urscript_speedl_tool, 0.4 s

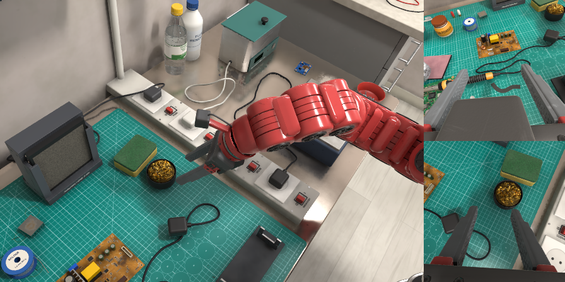R 16 624 422, -55 82 15, 27 0 96, 50. L -5 582 75, -56 58 60, 75 4 66, 80. Camera 750, 8 78 62, 99 -11 0

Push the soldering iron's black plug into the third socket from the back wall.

speedl(in_tool([-0.063, -0.124, 0.024, 0.36, 0.01, -0.54]), a=5) # right
rq_move(96) # right
speedl(in_tool([0.000, 0.000, 0.000, 0.00, 0.00, 0.00]), a=5) # left
rq_move(0) # left
